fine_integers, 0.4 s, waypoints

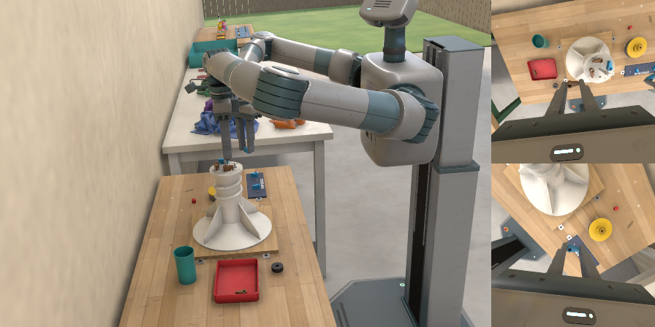R 507 -172 215, 0 0 -100, 70 -71 0, 31. L 560 125 328, 0 0 -100, 2 -100 0, 31. Base. Camera 495 1434 869, 1 -91 -41, -100 2 -8
50677,-17249,21505,29036,11955,-64,3078,56031,12522,32776,31401,261,-61,3081,0,0,0

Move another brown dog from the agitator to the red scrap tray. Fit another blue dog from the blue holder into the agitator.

52488,-7607,28747,31191,3556,3,2872,57227,21195,22699,31441,256,-52,2885,-1,-9,-2
